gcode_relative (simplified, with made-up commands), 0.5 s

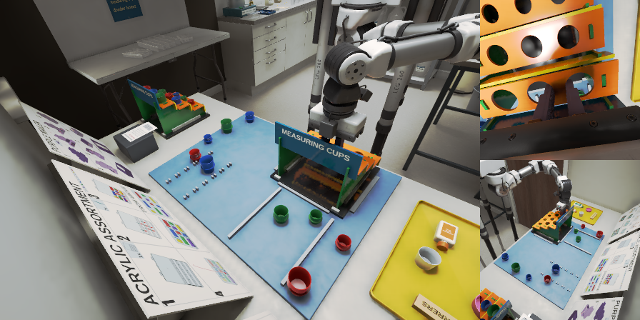R 662 106 152, -1 2 -100, 13 99 1, 19. Base. Camera 1145 234 554, -56 -51 -66, -61 79 -9

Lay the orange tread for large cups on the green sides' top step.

G91 G1 X-0.2 Y0.1 Z-4.4 A-0.7 B-0.2 C0.2 S49.9
